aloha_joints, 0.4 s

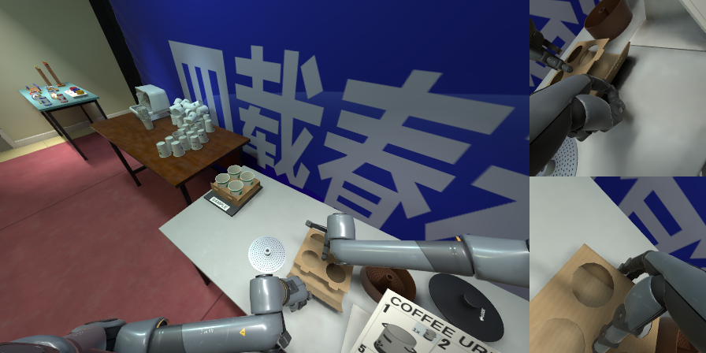R joints 62 62 -100 114 37 -66 112, 501 -197 52, -22 4 -98, 87 -44 -21, 96, tips 17 -13 122, 29 106 123, 6 107 125, -13 40 67. L joints 9 31 -73 120 4 -64 27, 302 -58 29, -5 7 -100, -58 81 9, 0, tips 35 -77 95, 29 -107 122, 6 -40 65, -13 -38 60. Torso joints 660. Base. Camera 134 10 707, 75 9 -66, 12 -99 0
[0.166, 0.534, -1.273, 2.097, 0.067, -1.110, 0.467, 0.00, 0.035, -0.077, 0.095, 0.029, -0.107, 0.122, 0.006, -0.040, 0.065, -0.013, -0.038, 0.060, 1.075, 1.082, -1.741, 1.987, 0.644, -1.156, 1.950, 1.00, 0.017, -0.013, 0.122, 0.029, 0.106, 0.123, 0.006, 0.107, 0.125, -0.013, 0.040, 0.067, 0.660, 0.000, 0.000, 0.000]

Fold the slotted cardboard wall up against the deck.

[0.291, 0.449, -1.229, 2.076, 0.209, -1.273, 0.464, 0.00, 0.035, -0.077, 0.095, 0.029, -0.111, 0.120, 0.006, -0.040, 0.065, -0.013, -0.038, 0.059, 1.074, 1.081, -1.742, 1.987, 0.644, -1.155, 1.950, 1.00, 0.017, -0.013, 0.122, 0.029, 0.102, 0.125, 0.006, 0.107, 0.125, -0.013, 0.040, 0.068, 0.660, 0.000, 0.000, 0.000]
